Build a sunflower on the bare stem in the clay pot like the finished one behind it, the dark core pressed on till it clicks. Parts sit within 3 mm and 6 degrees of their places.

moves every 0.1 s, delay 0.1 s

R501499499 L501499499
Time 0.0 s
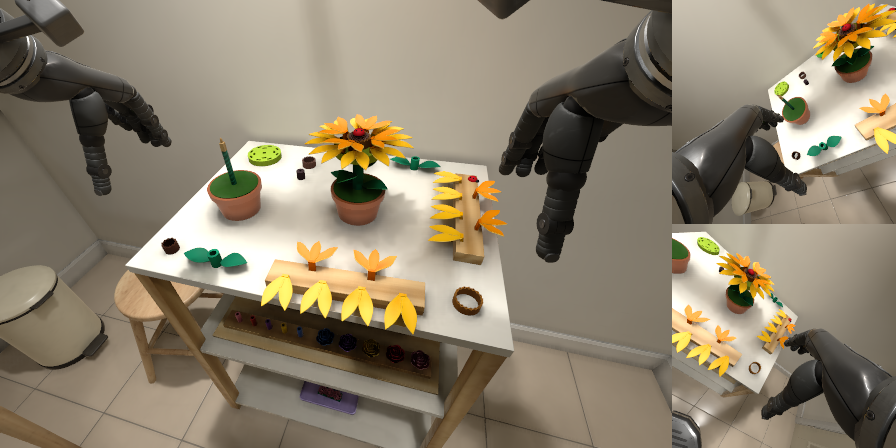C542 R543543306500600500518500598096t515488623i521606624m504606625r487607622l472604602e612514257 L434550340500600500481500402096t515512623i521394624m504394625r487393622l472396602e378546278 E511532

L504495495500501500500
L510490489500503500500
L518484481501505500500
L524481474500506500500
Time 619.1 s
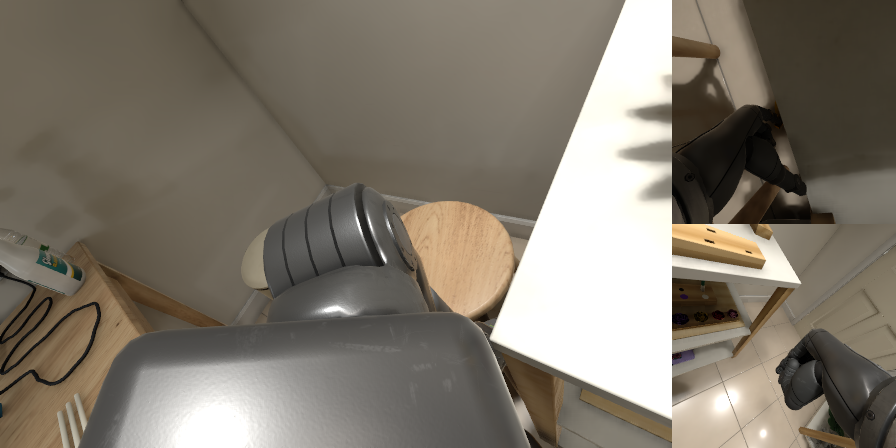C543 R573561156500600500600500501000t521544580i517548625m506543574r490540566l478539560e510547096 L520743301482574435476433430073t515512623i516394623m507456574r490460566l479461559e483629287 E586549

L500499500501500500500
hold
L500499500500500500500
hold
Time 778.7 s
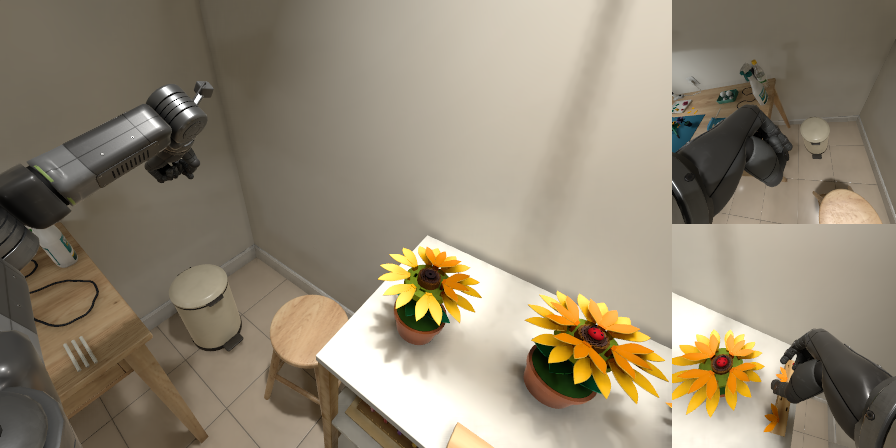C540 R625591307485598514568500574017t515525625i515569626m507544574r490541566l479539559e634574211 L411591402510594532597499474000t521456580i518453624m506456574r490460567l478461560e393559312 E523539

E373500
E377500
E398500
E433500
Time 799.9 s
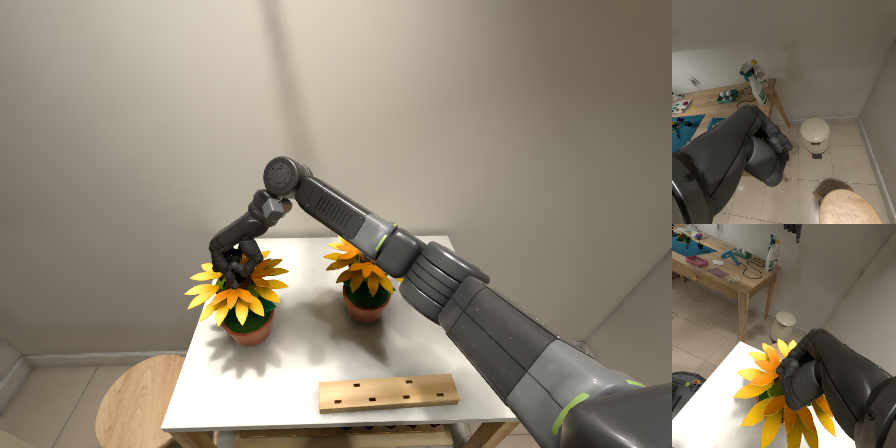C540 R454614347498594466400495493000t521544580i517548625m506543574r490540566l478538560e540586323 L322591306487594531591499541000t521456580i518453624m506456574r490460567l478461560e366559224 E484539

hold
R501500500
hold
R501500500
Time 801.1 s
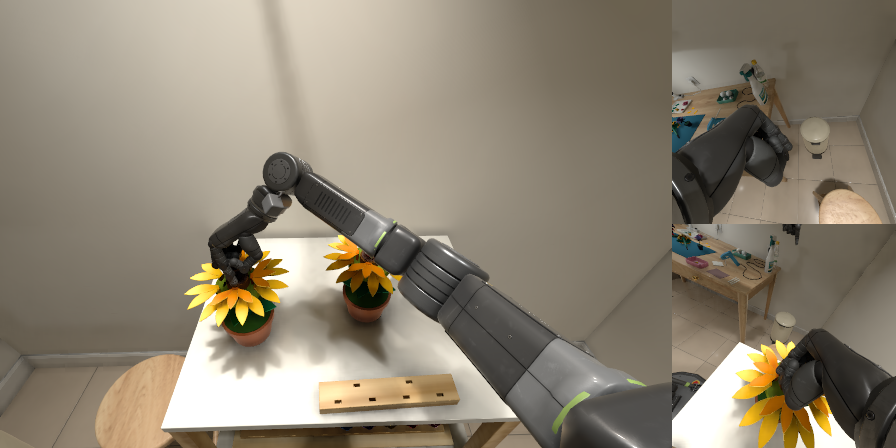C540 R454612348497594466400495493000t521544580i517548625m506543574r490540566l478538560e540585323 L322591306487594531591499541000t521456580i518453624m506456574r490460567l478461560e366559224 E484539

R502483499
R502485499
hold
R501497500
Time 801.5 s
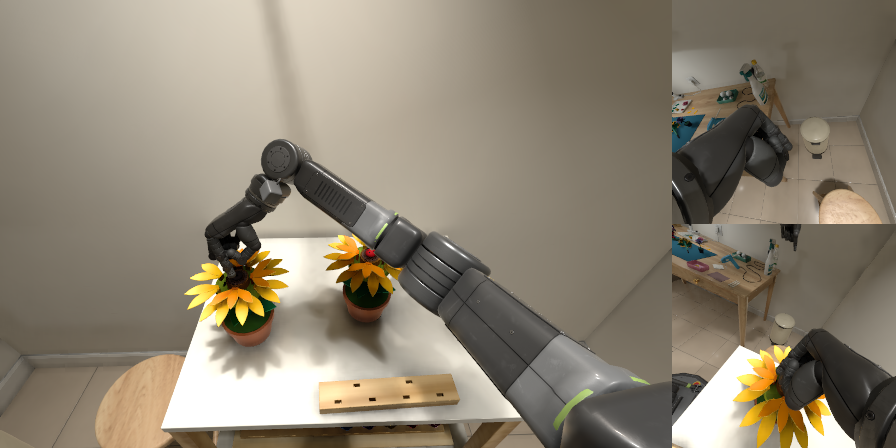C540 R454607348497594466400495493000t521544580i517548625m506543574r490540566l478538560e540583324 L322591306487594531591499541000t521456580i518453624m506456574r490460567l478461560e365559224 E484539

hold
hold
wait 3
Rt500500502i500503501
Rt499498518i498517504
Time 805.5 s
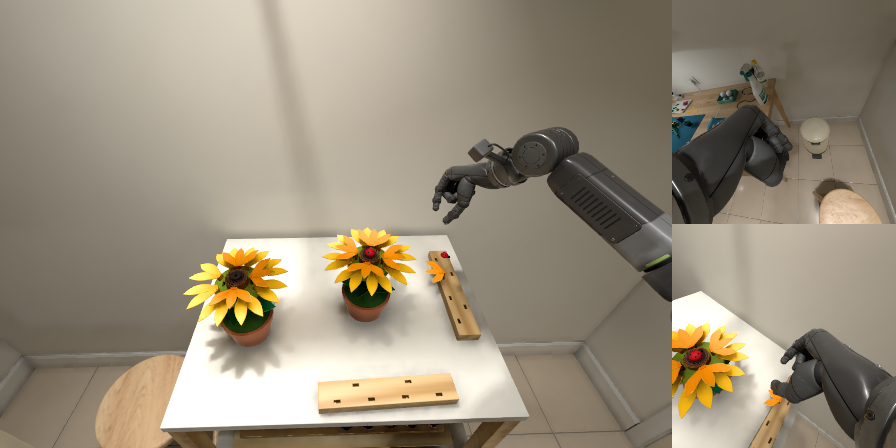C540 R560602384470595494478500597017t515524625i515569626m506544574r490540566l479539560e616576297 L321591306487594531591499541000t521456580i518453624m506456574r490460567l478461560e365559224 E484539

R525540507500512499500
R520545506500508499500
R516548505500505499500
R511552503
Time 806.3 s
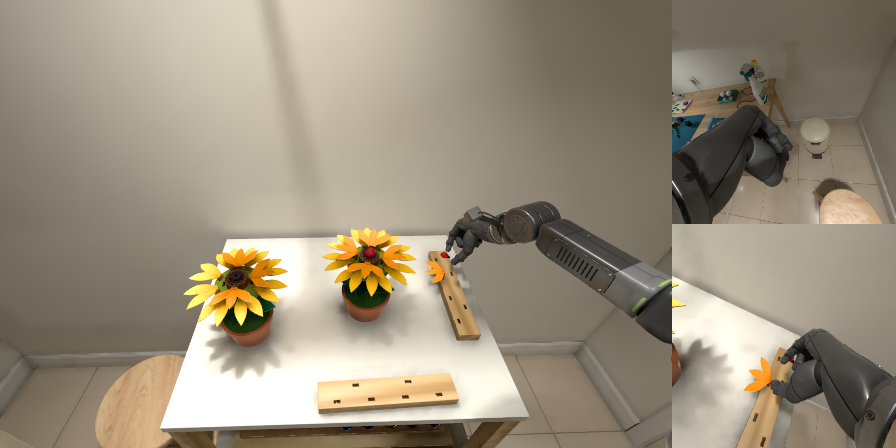C540 R574639389470596499497501600017t515524625i515569626m506544574r490540566l479539560e616585292 L321591306487594531591499541000t521456580i518453624m506456574r490460567l478461560e365559224 E484539

R499522499
R499512500
hold
hold
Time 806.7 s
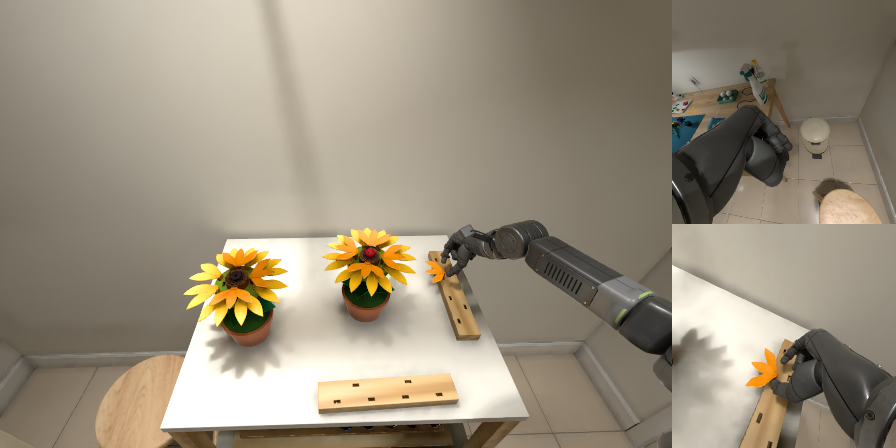C540 R573648389471596499497501600017t515524625i515569626m506544574r490540566l479539560e614589292 L321591306487594531591499541000t521456580i518453624m506456574r490460567l478461560e365559224 E484539

hold
hold
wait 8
R499506500
R499513500500501500500
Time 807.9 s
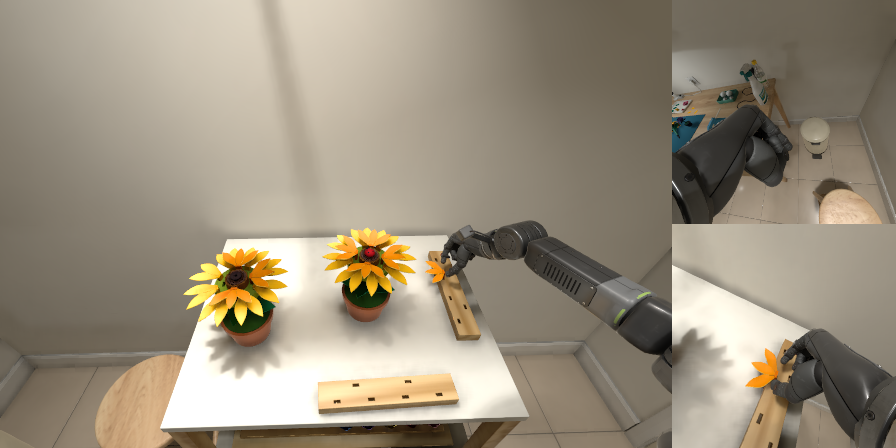C540 R573648390471596499497500600017t515524625i515569626m506544574r490540566l479539560e614589292 L321591306487594531591499541000t521456580i518453624m506456574r490460567l478461560e365559224 E484539

R499517500
R500514500
R500508499
hold
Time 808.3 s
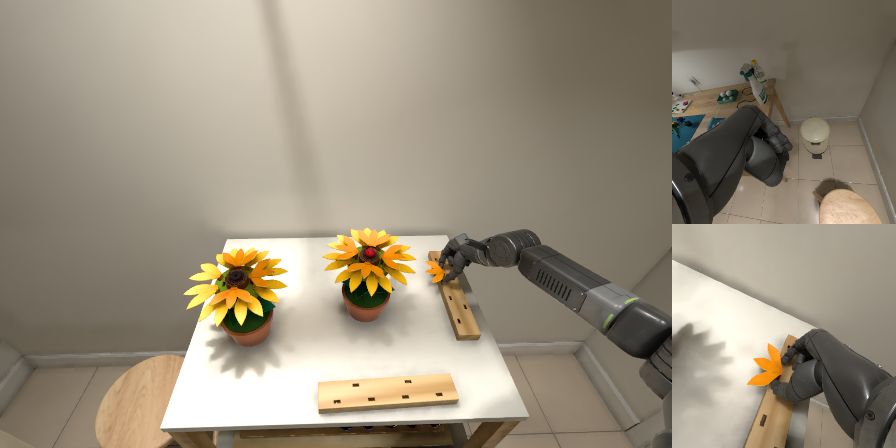C540 R573654390471596499498500600017t515524625i515569626m506544574r490540566l479539560e612592293 L321591306487594531591499541000t521456580i518453624m506456574r490460567l478461560e365559224 E484539

hold
Rt500504500i500497500
Rt500509500i501491500
R501500500t500506500i501494500
Rt500503499i500497499m500500499r500500499l500500499
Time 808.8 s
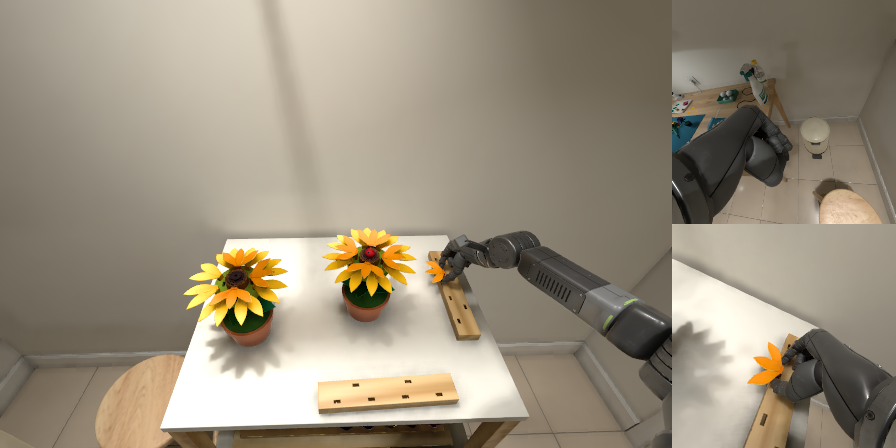C540 R573655390471596499498500600012t515528625i515566626m506544574r490540566l479539560e612592293 L321591306487594531591499541000t521456580i518453624m506456574r490460567l478461560e365559224 E484539

Rt500502500i500497500m499500500r500501500l501500500
Rt499504500i500496500m500500501r500501500
Rm500500501r500500501
Rt500501500i500499500
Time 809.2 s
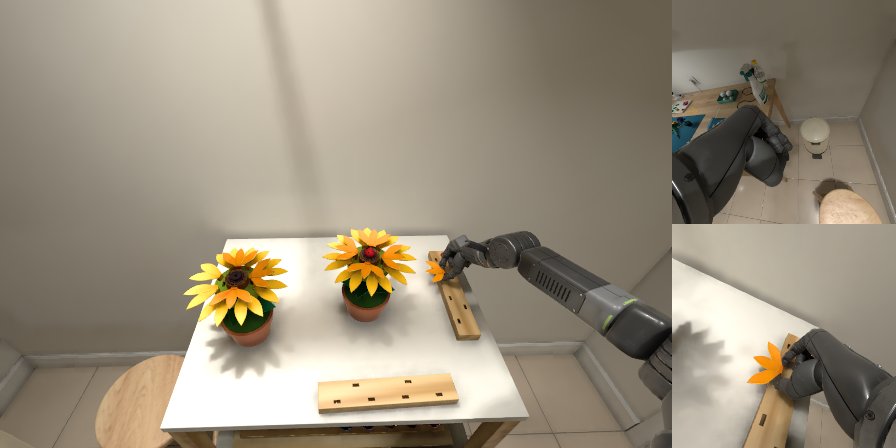C540 R573655390471596499498500600004t515532625i516560626m506544574r490541566l479539560e611592293 L321591306487594531591499541000t521456580i518453624m506456574r490460567l478461560e365559224 E484539

Rt500501499i500498499m500500498r500500499l500500499
Rt500503499i500497499r500500498
Rm500500498r500500498l500500498
hold
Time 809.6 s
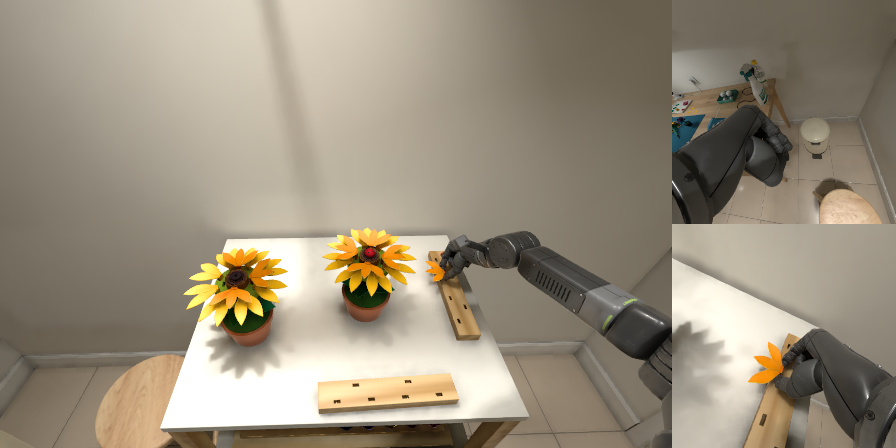C540 R573655390471596499498500600003t515533624i516558625m506544573r490540565l479539559e611593293 L321591306487594531591499541000t521456580i518453624m506456574r490460567l478461560e365559224 E484539

Rm500500499r500500499
hold
hold
R502499500500500506500
R503498500500500510500
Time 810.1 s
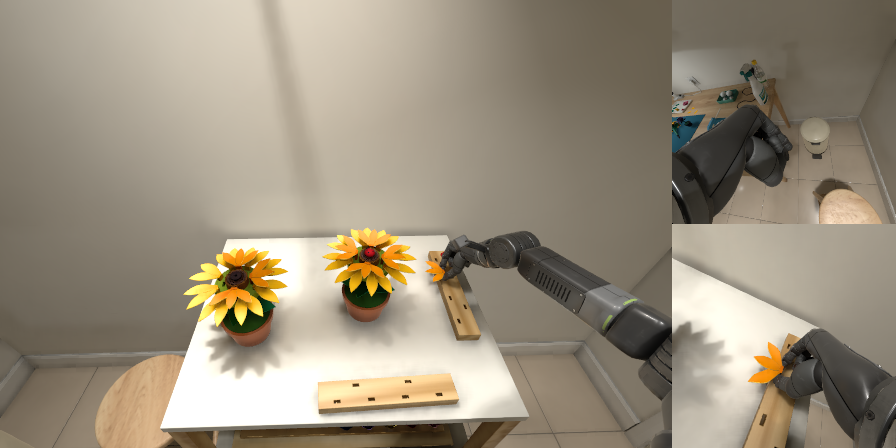C540 R573655390470595499498500600002t515534624i516558625m506544572r490540564l479539558e611593293 L321591306487594531591499541000t521456580i518453624m506456574r490460567l478461560e365559224 E484539

R503494500500500508500
R501490499
R501486499500500501500
R501482500
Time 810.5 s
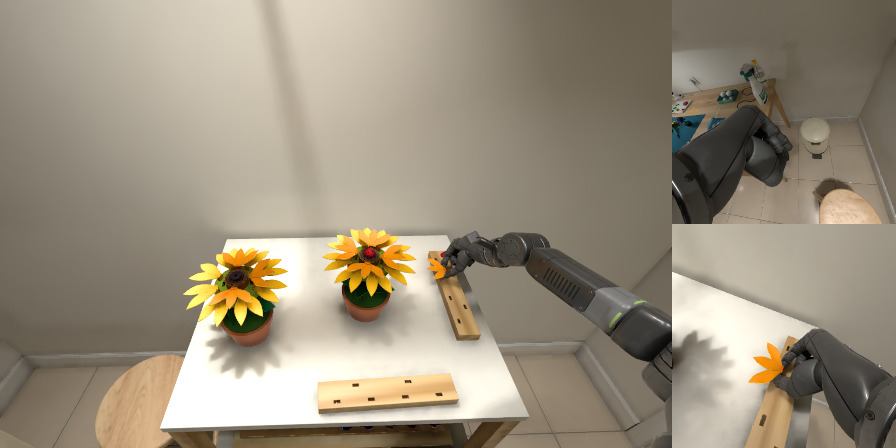C540 R573652390462592499498500600002t515534624i516558625m506544572r490540564l479539558e612593292 L321591306487594531591499541000t521456580i518453624m506456574r490460567l478461560e365559224 E484539

R502471500
R502460499
R500449498500499499500e513475500
R496443497
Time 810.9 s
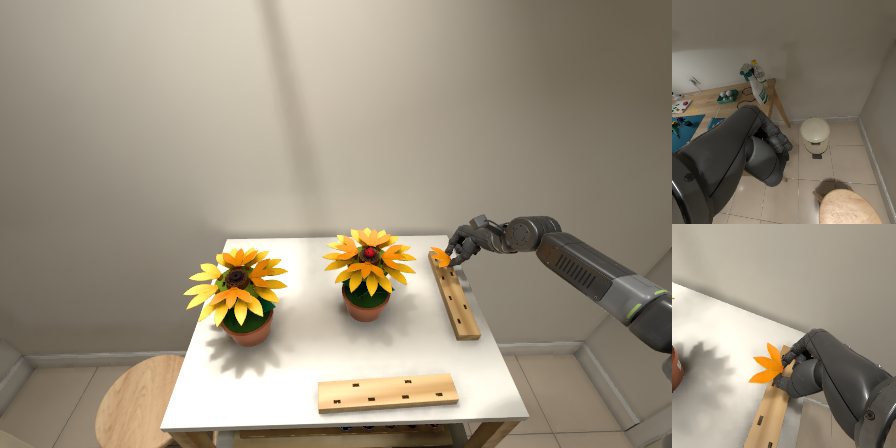C540 R574640390461592499498500600002t515534624i516558625m506544572r490540564l479539558e615588291 L321591306487594531591499541000t521456580i518453624m506456574r490460567l478461560e365559224 E484539

R490441496
R484443494500499500500
R477445492
R472449491500499499500
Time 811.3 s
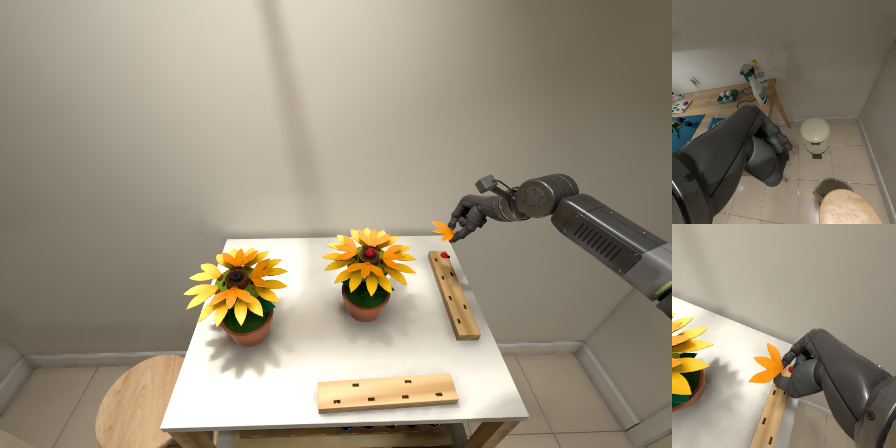C540 R569617388463593499497500600002t515534624i516558625m506544572r490540564l479539558e619579292 L321591306487594531591499541000t521456580i518453624m506456574r490460567l478461560e365559224 E484539

R465453490
R460457488500499500500
R455463486500499500500
R452468485500499499500
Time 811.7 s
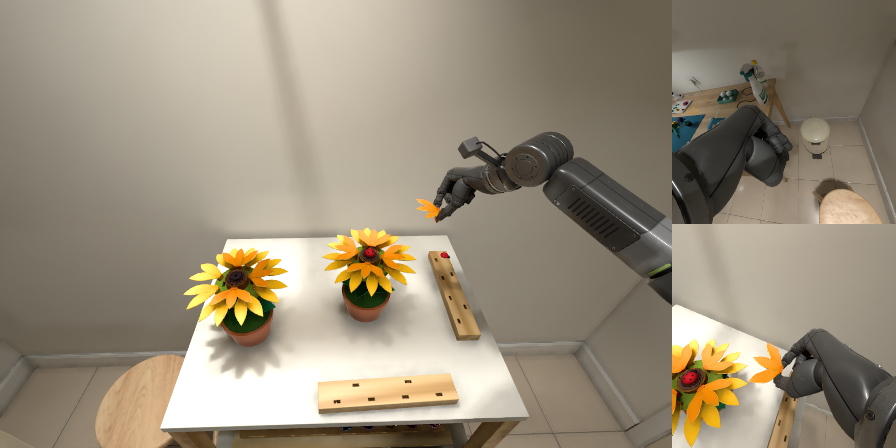C540 R555598384463593499496500600002t515534624i516558625m506544572r490540564l479539558e617576296 L321591306487594531591499541000t521456580i518453624m506456574r490460567l478461560e365559224 E484539

R450474485500499499500
R448478485
R446482484500499500500e472501526
R445485484501498500500
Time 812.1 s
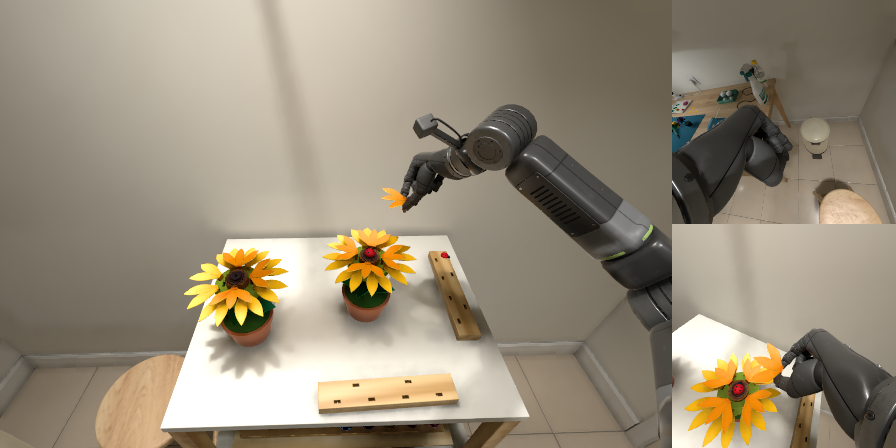C540 R534588378464593498495500600002t515534624i516558625m506544572r490540564l479539558e608577306 L321591306487594531591499541000t521456580i518453624m506456574r490460567l478461560e365559224 E484539

R444489483
R443492483500499499500
R444496483
R444498483500499499500
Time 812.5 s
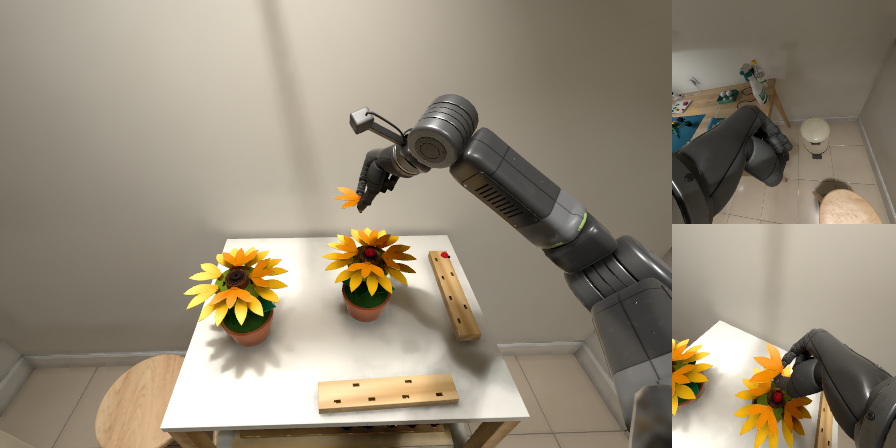C540 R511584371466594498493499600002t515534624i516558625m506544572r490540564l479539558e594578316 L321591306487594531591499541000t521456580i518453624m506456574r490460567l478461560e365559224 E484539

R444501483
R444503484501499500500
R445506484e454501512
R445509484e454500509
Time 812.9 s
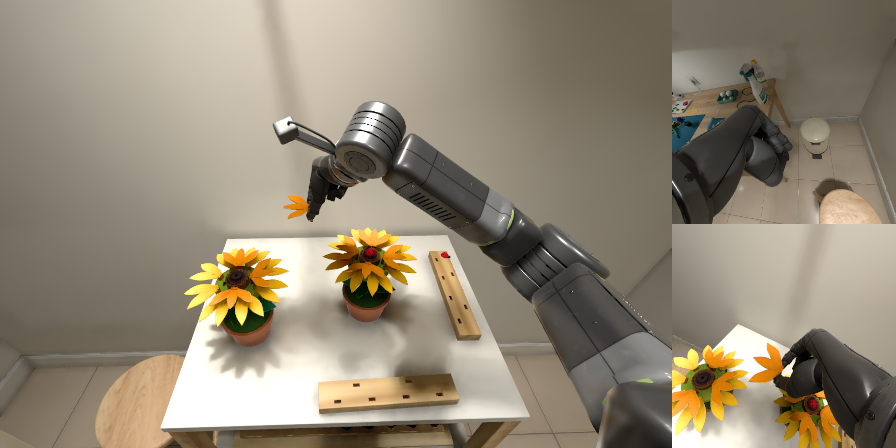C540 R487585365466594498492499600002t515534624i516558625m506544572r490540564l479539558e576579324 L321591306487594531591499541000t521456580i518453624m506456574r490460567l478461560e365559224 E484539

R446512484500499500500
R447516484
R449521484
R452525486
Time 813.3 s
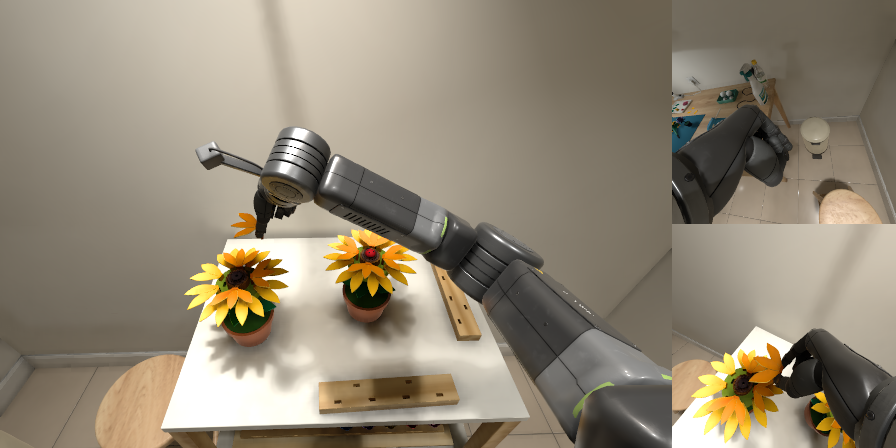C540 R465591359467594498491499600002t515534624i516558625m506544572r490540564l479539558e557580326 L321591306487594531591499541000t521456580i518453624m506456574r490460567l478461560e365559224 E484539

R460528488501500500500
R468528491
R479525494e483508495
R487522495
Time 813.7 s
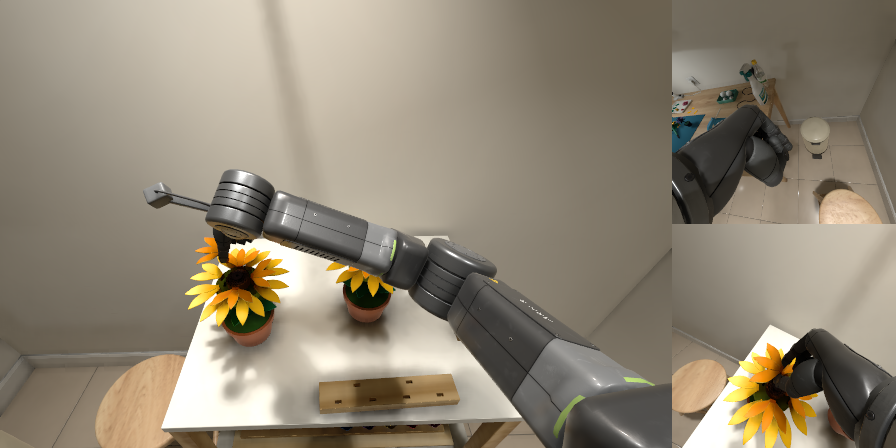C540 R449603355467595498491499600002t515534624i516558625m506544572r490540564l479539558e543585324 L322591306487594531591499541000t521456580i518453624m506456574r490460567l478461560e366559224 E484539

R494518497
R497514498
R499508499
hold
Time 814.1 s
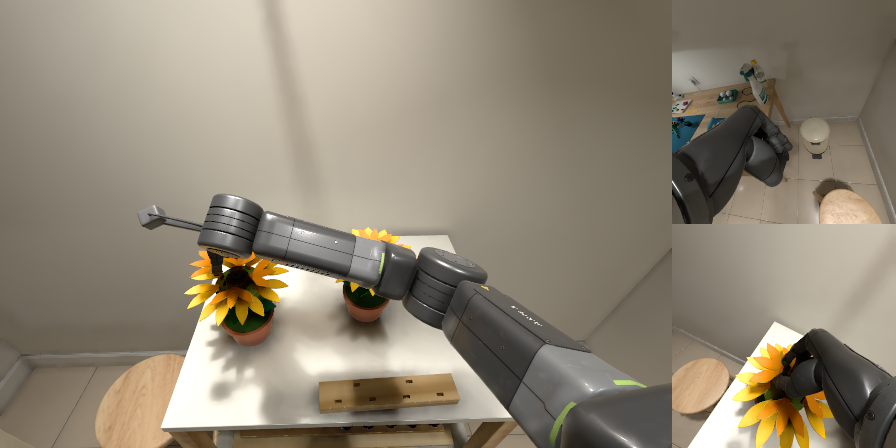C540 R446610354467594498491498600002t515534624i516558625m506544572r490540564l479539558e541587322 L322591306487594531591499541000t521456580i518453624m506456574r490460567l478461560e366559224 E484539

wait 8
R502499500
hold
R503499499
hold
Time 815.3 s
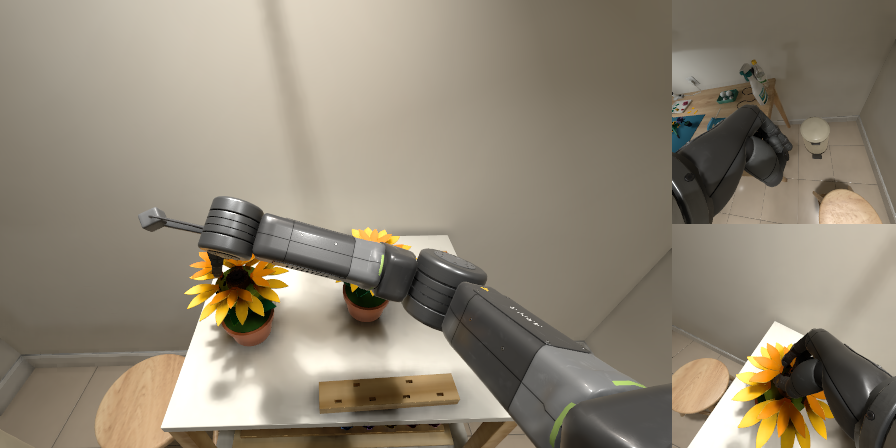C540 R446610354467594499491498600002t515534624i516558625m506544572r490540564l479539558e541588322 L322591306487594531591499541000t521456580i518453624m506456574r490460567l478461560e366559224 E484539

hold
hold
R502500500501502503500
R502502499501503506500
R503505499501502505500
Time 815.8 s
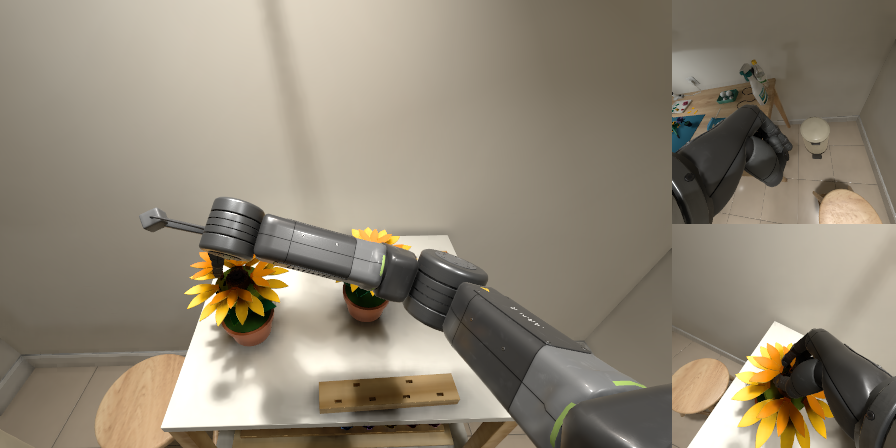C540 R446610354466594499492498600002t515534624i516558625m506544572r490540564l479539558e541589322 L322591306487594531591499541000t521456580i518453624m506456574r490460567l478461560e366559224 E484539

R502506499
R501506499
R501506499
R501505499
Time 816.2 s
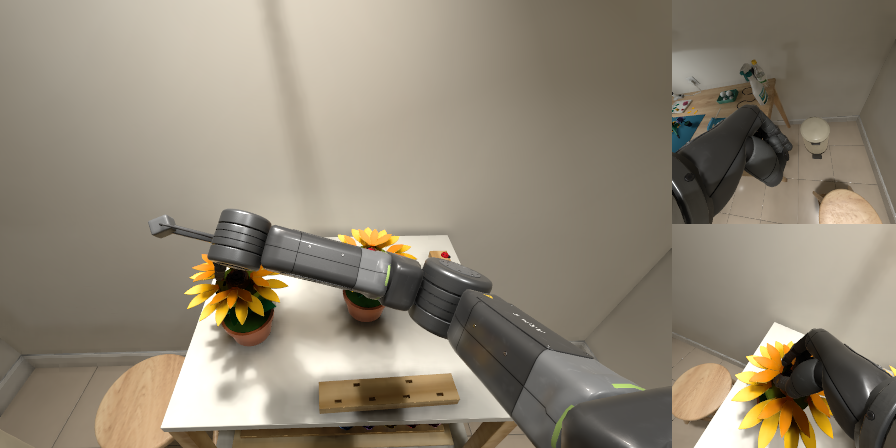C540 R446613354462592501494497600002t515534624i516558625m506544572r490540564l479539558e543591321 L322591306487594531591499541000t521456580i518453624m506456574r490460567l478461560e365559224 E484539

R501505499
R501503499
R502502499
hold
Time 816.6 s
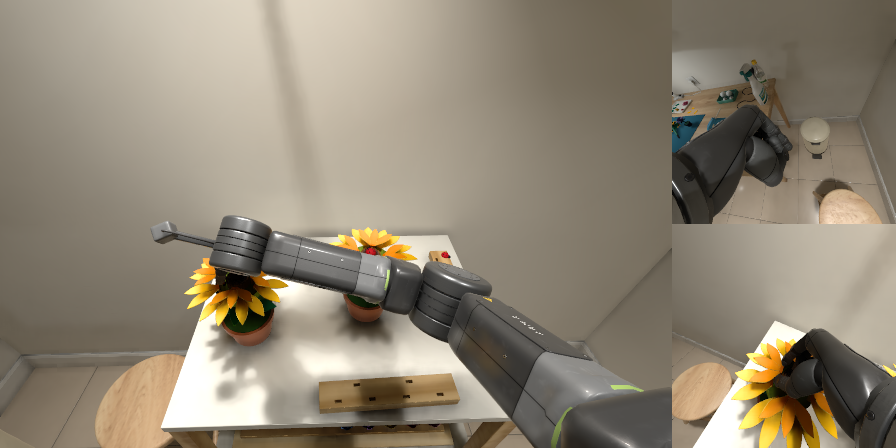C540 R446615354462592501494497600002t515534624i516558625m506544572r490540564l479539558e543593320 L322591306487594531591499541000t521456580i518453624m506456574r490460567l478461560e366559224 E484539

hold
R501499500
hold
hold
hold
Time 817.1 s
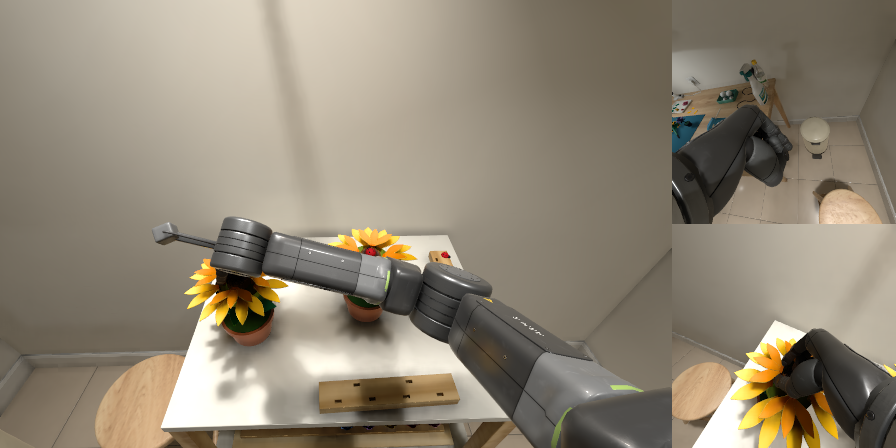C540 R446616354462592501494497600002t515534624i516558625m506544572r490540564l479539558e543593320 L322591306487594531591499541000t521456580i518453624m506456574r490460567l478461560e366559224 E484539

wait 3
R501499499500500502500
R501500499501501503500
hold
R502500499
hold
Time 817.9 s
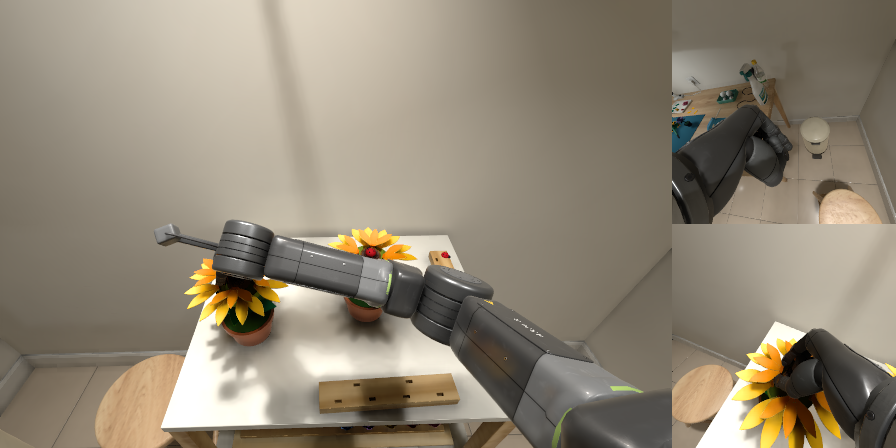C540 R446616354460592502495496600002t515534624i516558625m506544572r490540564l479539558e544594320 L322591306487594531591499541000t521456580i518453624m506456574r490460567l478461560e366559224 E484539

R501501500
hold
R501500499
R502500499
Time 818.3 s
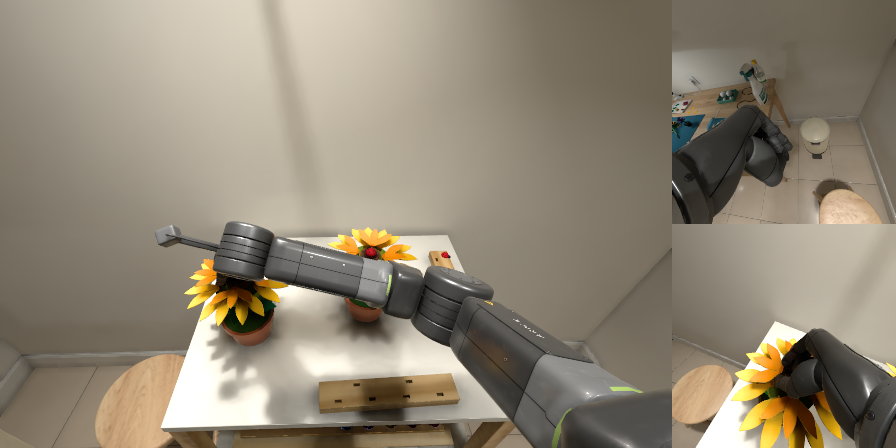C540 R446617354460591502495496600002t515534624i516558625m506544572r490540564l479539558e544594320 L322591306487594531591499541000t521456580i518453624m506456574r490460567l478461560e366559224 E484539

hold
R502500499
hold
R501500499
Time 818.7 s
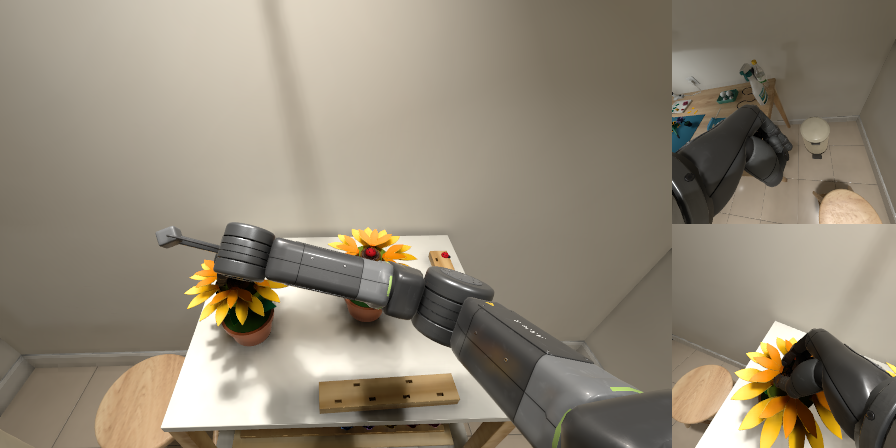C540 R446617354460591502495496600002t515534624i516558625m506544572r490540564l479539558e544594320 L322591306487594531591499541000t521456580i518453624m506456574r490460567l478461560e366559224 E484539

Rt501501500i500499500
hold
Rt500499500i500501500
R502498499
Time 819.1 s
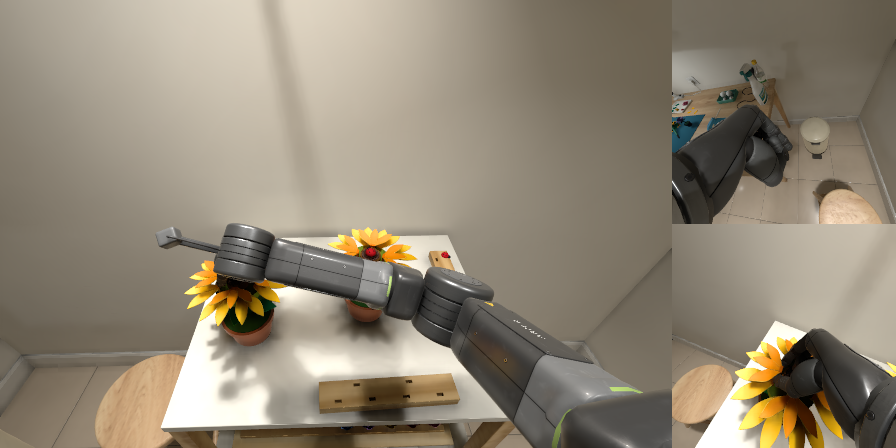C540 R446617354460591502495496600002t515534624i516558625m506544572r490540564l479539558e544594320 L322591306487594531591499541000t521456580i518453624m506456574r490460567l478461560e366559224 E484539

Rt500501500i500499500
R503498500t499500500i500501500
Rt500497500i500504500
Rt500494500i499506500
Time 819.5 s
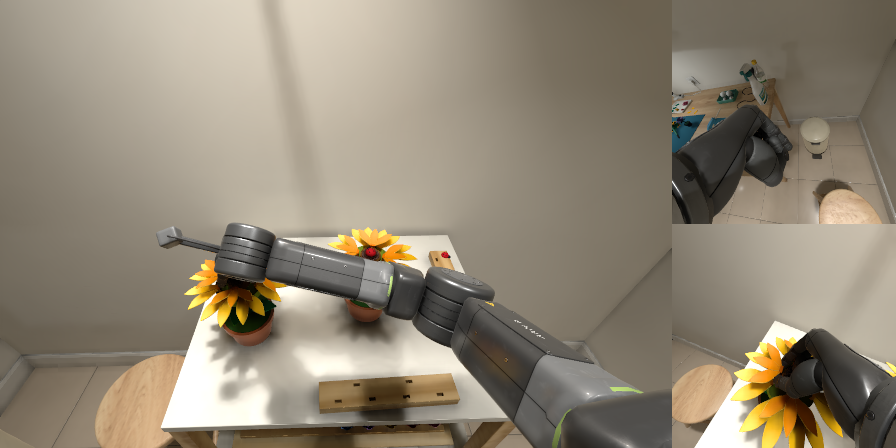C540 R447617354460592502495496600003t515533625i516559625m506544572r490540564l479539558e545594320 L322591306487594531591499541000t521456580i518453624m506456574r490460567l478461560e366559224 E484539

Rt500496500
Rm500500501r500500501l500500501
Rm500500502
Rr500500502l500500502
Rt500499500i500502500
R502497499
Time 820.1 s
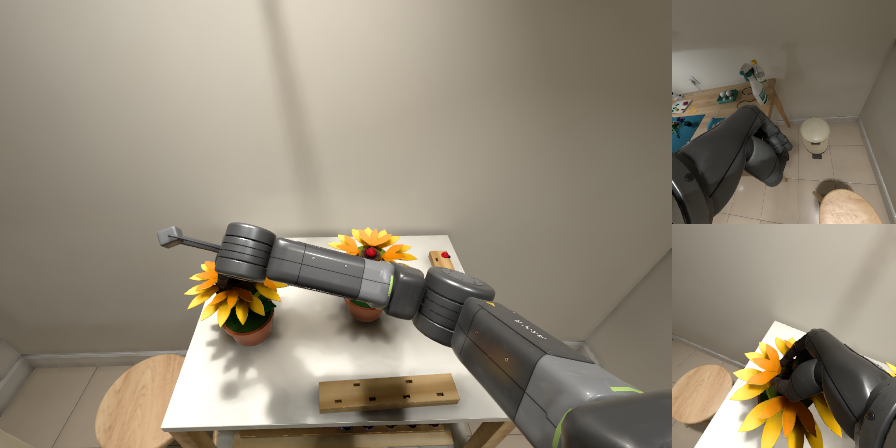C540 R447617354460591502495496600011t515529625i515565625m506544574r490540566l479539559e545594320 L322591306487594531591499541000t521456580i518453624m506456574r490460567l478461560e366559224 E484539

R502496499
R503493499
R503491499
R503488500e500492504
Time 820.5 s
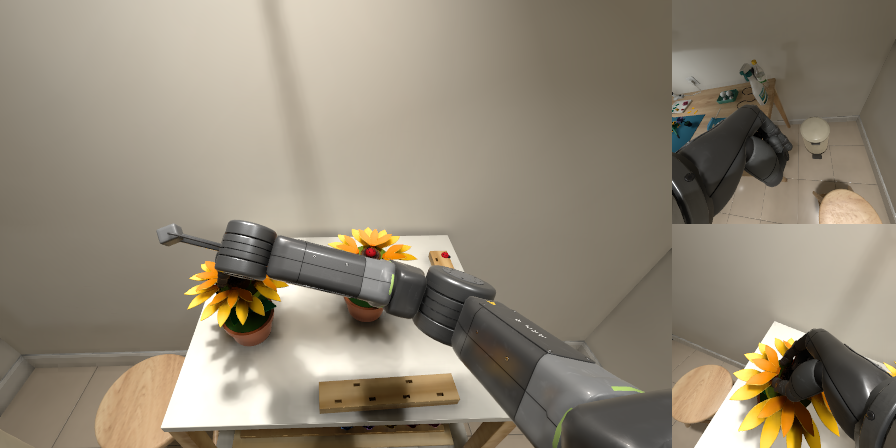C540 R447615354460591502495496600012t515528625i515566625m506544574r490540566l479539560e545594320 L322591306487594531591499541000t521456580i518453624m506456574r490460567l478461560e366559224 E484539

R503485500
R503484500
R503485499
R502490499
